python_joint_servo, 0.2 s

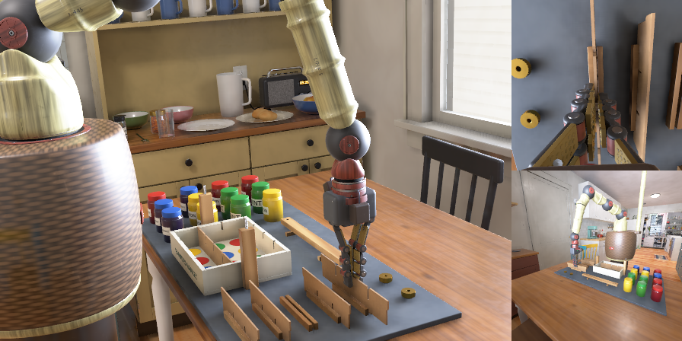R joints 15 69 -9 104 0 16 64, 597 -146 65, 0 0 -100, -98 -19 0, 2. Torso joints 403. Camera 224 -1235 608, 17 95 -26, 98 -20 -7
arm.servo_j([0.254, 1.213, -0.159, 1.807, 0.000, 0.274, 1.124])
arm.gripper.move(0.002)
torso.move(0.403)

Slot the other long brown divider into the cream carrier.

arm.servo_j([0.254, 1.156, -0.161, 1.841, 0.000, 0.301, 1.124])
arm.gripper.move(0.000)
